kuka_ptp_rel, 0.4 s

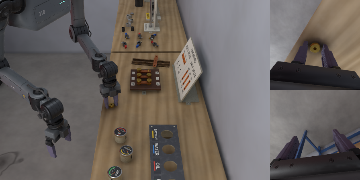R joints -30 -6 9 115 3 -85 -14, 250 -290 833, 0 0 -100, 0 100 0, 94. L joints -10 7 -36 100 11 -87 -15, 298 68 820, 0 0 -100, 65 76 0, 40. Torso joints 571. Base. Camera 927 -953 1775, -35 73 -59, 90 43 -1

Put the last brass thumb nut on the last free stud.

L: PTP_REL {A1 -0.01, A2 -0.19, A3 0.16, A4 -0.70, A5 -0.10, A6 0.56, A7 -0.09}
L: GRIP(0.0)
